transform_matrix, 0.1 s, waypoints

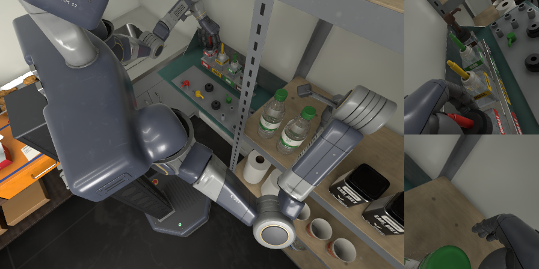R 494 -356 1230, -1 0 -100, 94 34 -1, 96, tips 15 -12 123, 21 106 124, 4 106 125, -13 107 122, -28 104 102. L 584 338 1038, -1 0 -100, -34 94 1, 42, tips 14 -18 124, 24 -75 126, 5 -74 125, -10 -42 57, -22 -41 52. Base. Camera 59 -432 1744, 23 43 -87, 82 -57 -7
right matrix: -0.337 0.942 -0.005 0.494 0.942 0.337 -0.001 -0.356 0.001 -0.005 -1.000 1.230; gripper: 0.096; thumb: 0.015 -0.012 0.123; index: 0.021 0.106 0.124; middle: 0.004 0.106 0.125; ring: -0.013 0.107 0.122; little: -0.028 0.104 0.102
left matrix: -0.940 -0.341 -0.011 0.584 -0.341 0.940 0.004 0.338 0.009 0.007 -1.000 1.038; gripper: 0.042; thumb: 0.014 -0.018 0.124; index: 0.024 -0.075 0.126; middle: 0.005 -0.074 0.125; ring: -0.010 -0.042 0.057; little: -0.022 -0.041 0.052
base: 0.000 0.000 0.000

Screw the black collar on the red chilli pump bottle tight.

right matrix: -0.331 0.944 -0.004 0.493 0.944 0.331 -0.001 -0.356 0.000 -0.004 -1.000 1.230
left matrix: -0.834 -0.551 -0.011 0.584 -0.551 0.834 -0.002 0.339 0.010 0.005 -1.000 1.039; gripper: 0.045; thumb: 0.015 -0.015 0.125; index: 0.024 -0.077 0.126; middle: 0.005 -0.077 0.126; little: -0.021 -0.041 0.052
